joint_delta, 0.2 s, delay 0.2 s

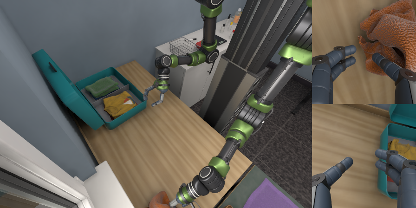R joints 9 -25 128 41 -83 48, 438 -188 223, 70 0 -71, 25 -94 24, 39, tips 0 -29 145, 12 28 146, -12 28 146. L joints 12 10 75 32 -40 132, 624 295 78, 22 1 -98, 93 -30 21, 28, tips 0 23 146, 12 -22 147, -12 -22 147. Torso joints 752. Base. Camera 805 310 942, -41 -49 -77, -79 61 3

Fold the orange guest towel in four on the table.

R500500500500500500501t500500500i500500500m500500500 L483540407398567673499t500500500i500500500m500500500 B500500500
